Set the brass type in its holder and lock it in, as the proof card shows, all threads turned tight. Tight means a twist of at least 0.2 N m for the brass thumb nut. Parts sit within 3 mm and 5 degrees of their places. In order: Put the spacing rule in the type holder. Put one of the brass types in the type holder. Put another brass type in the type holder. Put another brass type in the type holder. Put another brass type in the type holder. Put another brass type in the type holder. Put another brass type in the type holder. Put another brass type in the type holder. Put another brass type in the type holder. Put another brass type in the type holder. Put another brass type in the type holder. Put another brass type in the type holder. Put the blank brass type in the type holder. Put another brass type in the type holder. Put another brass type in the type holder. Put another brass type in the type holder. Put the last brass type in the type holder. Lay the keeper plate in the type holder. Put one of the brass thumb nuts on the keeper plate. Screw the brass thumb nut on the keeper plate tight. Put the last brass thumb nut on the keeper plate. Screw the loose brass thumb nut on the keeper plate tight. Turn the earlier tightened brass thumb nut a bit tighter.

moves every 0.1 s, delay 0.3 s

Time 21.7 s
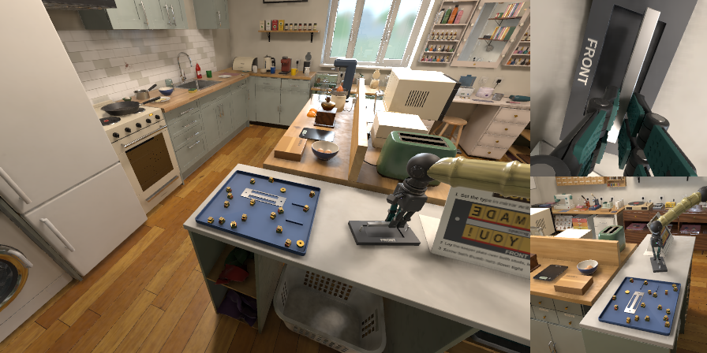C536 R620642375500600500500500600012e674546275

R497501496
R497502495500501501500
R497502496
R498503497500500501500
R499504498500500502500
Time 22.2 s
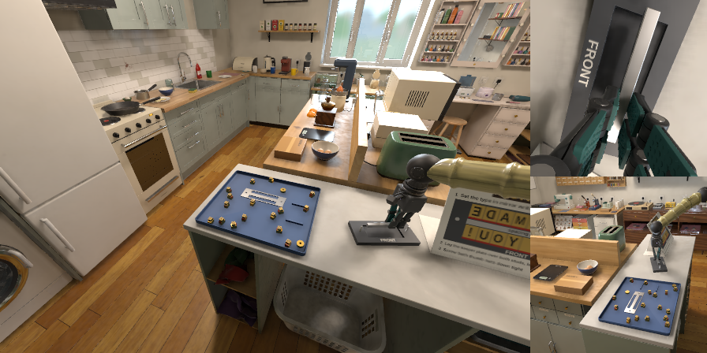C536 R619642374500600500500500600012e675547275

R500505499500500503500
R500505500500500503500
R500505500500500503500
R500505500
R500504499500500501500
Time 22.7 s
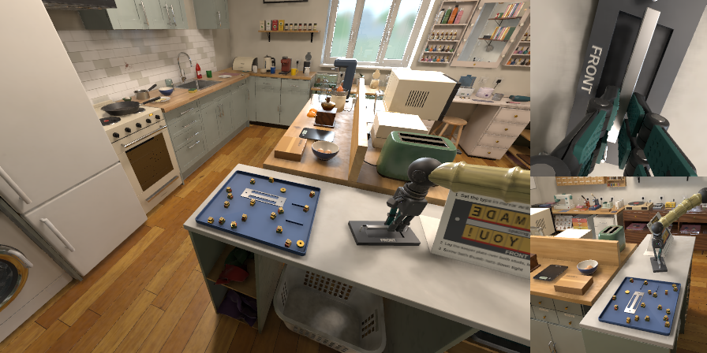C536 R619645373497600500501500600012e676549273

R501503500
R501502500
R501501500
R501500499500500499500
R500500499500500498500
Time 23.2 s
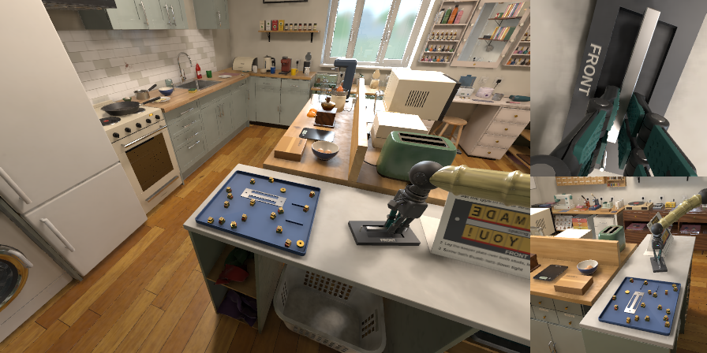C536 R619647373494600500501500600012e676551273

R500501500500500497500
R499502500500500496500
R499502500500500497500
R499502500500500497500
hold
